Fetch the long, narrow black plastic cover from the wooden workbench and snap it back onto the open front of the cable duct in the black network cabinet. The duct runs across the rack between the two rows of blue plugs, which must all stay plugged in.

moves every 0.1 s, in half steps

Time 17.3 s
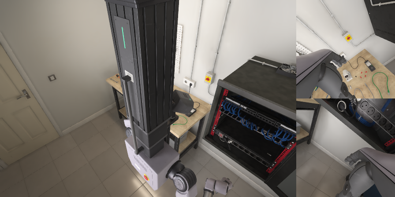C540 R625833382500600500574500567096t515488623i526605624m505606625r484606622l460602603e558800302 L536710562500600500426500433096t515512623i526395624m505394625r484394622l460398603e460667491

hold
B500501500
B500504500
B501508500
B501512500
B501516500
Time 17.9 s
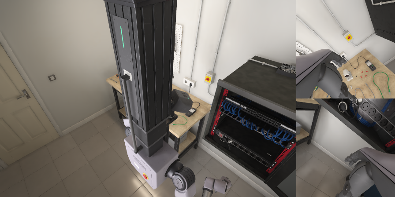C540 R624833384500600500574500567096t515488623i526605624m505606625r484606622l460602603e556800304 L535710565500600500426500433096t515512623i526395624m505394625r484394622l460398603e459667493

B502520500
B502524500
B502528500
B502531500
B503535500
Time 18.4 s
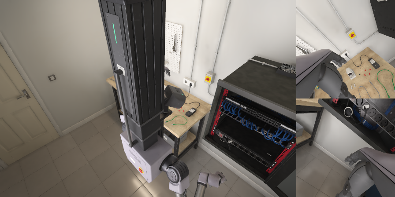C540 R616833394500600500574500567096t515488623i526605624m505606625r484606622l460602603e548800314 L527710575500600500426500433096t515512623i526395624m505394625r484394622l460398603e451667503

B504539500
B504543500
B504546500
B504549500
B504551500
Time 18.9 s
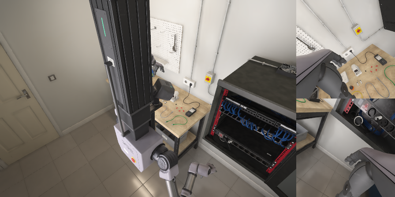C540 R602833411500600500574500567096t515488623i526605624m505606625r484606622l460602603e535800332 L513710592500600500426500433096t515512623i526395624m505394625r484394622l460398603e438667521

B504555500
B505558500
B505561500
B505563500
B505565500
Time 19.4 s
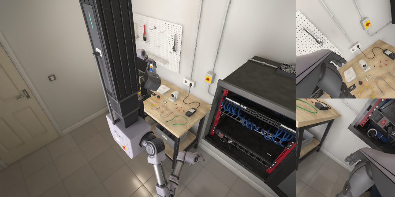C540 R584833436500600500574500567096t515488623i526605624m505606625r484606622l460602603e516800356 L495710617500600500426500433096t515512623i526395624m505394625r484394622l460398603e419667545

B506568500
B506570501
B506573501
B506573500
B506574500
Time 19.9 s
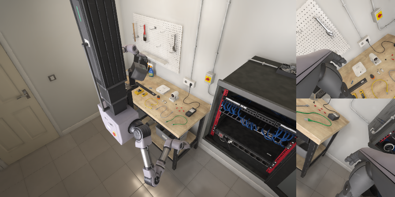C540 R561833465500600500574500567096t515488623i526605624m505606625r484606622l460602603e494800385 L472710646500600500426500433096t515512623i526395624m505394625r484394622l460398603e397667574

B506576500
B507577500
B507578500
B507580500
B506581500
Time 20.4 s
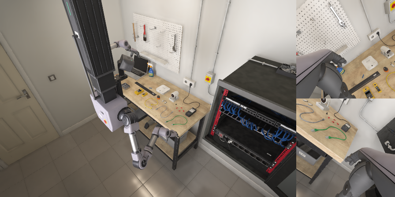C540 R537833497500600500574500567096t515488623i526605624m505606625r484606622l460602603e470800417 L448710677500600500426500433096t515512623i526395624m505394625r484394622l460398603e372667606

B506581500
B507581500
B507580500
B507580500
B506579500
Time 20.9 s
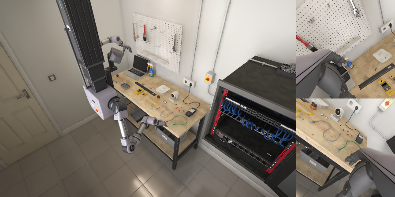C540 R512833530500600500574500567096t515488623i526605624m505606625r484606622l460602603e445800450 L423710710500600500426500433096t515512623i526395624m505394625r484394622l460398603e347667639

B507580500
B507579500
B506577501
B506575501
B506575500
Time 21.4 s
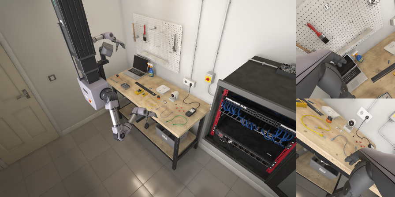C540 R490833558500600500574500567096t515488623i526605624m505606625r484606622l460602603e420800482 L401710739500600500426500433096t515512623i526395624m505394625r484394622l460398603e322667671

B506572500
B506572500
B506570500
B506567500
B505565500
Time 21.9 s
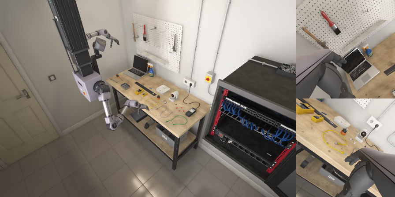C540 R466833590500600500574500567096t515488623i526605624m505606625r484606622l460602603e398800510 L376710771500600500426500433096t515512623i526395624m505394625r484394622l460398603e301667699

B505563500
B505560500
B505556500
B504553500
B504550500
